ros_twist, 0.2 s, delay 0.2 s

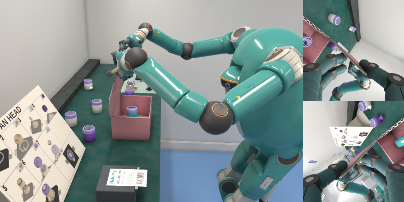R 609 -69 300, 35 86 -38, -51 -16 -85, 23, tips 0 -20 145, 12 20 146, -12 20 146. L 607 91 302, 37 -85 -37, 50 -16 85, 22, tips 0 19 145, 12 -19 146, -12 -20 146. Base. Camera 445 1124 607, 3 -92 -39, -100 -4 2

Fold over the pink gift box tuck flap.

right_twist: {linear: {x: -0.072, y: 0.002, z: -0.054}, angular: {x: -0.32, y: -1.10, z: 0.34}}
right_gripper: {position: 0.025}
right_thumb: {thumb_x: 0.000, thumb_y: -0.029, thumb_z: 0.012}
right_index: {index_x: 0.000, index_y: 0.019, index_z: 0.005}
right_middle: {middle_x: 0.000, middle_y: 0.013, middle_z: 0.007}
left_twist: {linear: {x: -0.071, y: -0.005, z: -0.058}, angular: {x: 0.34, y: -1.09, z: -0.32}}
left_gripper: {position: 0.018}
left_thumb: {thumb_x: 0.000, thumb_y: 0.007, thumb_z: 0.004}
left_index: {index_x: 0.000, index_y: -0.005, index_z: 0.002}
left_middle: {middle_x: 0.000, middle_y: -0.007, middle_z: 0.002}
cmd_vel: {linear: {x: 0.000, y: 0.000}, angular: {z: 0.00}}
